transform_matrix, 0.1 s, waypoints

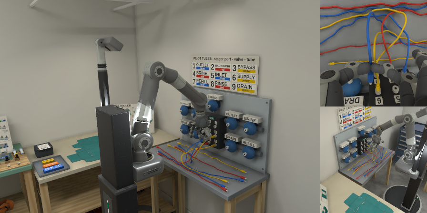R 542 -2 195, 17 4 -99, 12 99 6, 0, tips 0 -18 158, 30 95 176, 0 4 161, -30 95 176. Base. Camera -611 -1155 810, 56 80 -23, 81 -58 -4
matrix: -0.979 0.119 0.166 0.542 0.127 0.991 0.040 -0.002 -0.160 0.060 -0.985 0.195; gripper: 0.000; thumb: 0.000 -0.018 0.158; index: 0.030 0.095 0.176; middle: 0.000 0.004 0.161; ring: -0.030 0.095 0.176
base: 0.000 0.000 0.000

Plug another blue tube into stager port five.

matrix: -0.984 0.031 0.178 0.569 0.035 0.999 0.019 0.050 -0.177 0.025 -0.984 0.181; gripper: 0.001; thumb: 0.000 -0.003 0.150; middle: 0.000 -0.015 0.146; ring: -0.030 0.096 0.176
